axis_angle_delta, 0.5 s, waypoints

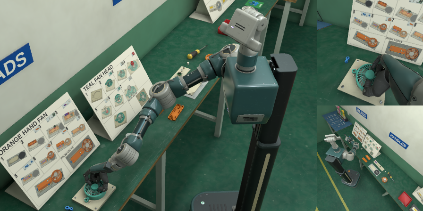R 658 208 33, 25 40 -88, 85 -53 -1, 24, tips 17 19 107, 17 73 108, 7 43 68, -10 42 59, -22 40 53. Base. Camera 419 1184 1337, -2 -75 -66, -100 3 0

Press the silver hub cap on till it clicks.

position: -0.9 -1.9 2.9; rotation: 0.58 -0.70 0.42 0.2; gripper: 2.9; thumb: -0.1 -0.2 0.0; index: 0.0 0.4 0.0; middle: 0.0 0.0 0.6; ring: 0.0 -0.1 0.6; little: 0.1 -0.2 0.5
base: 0.0 0.0 0.0
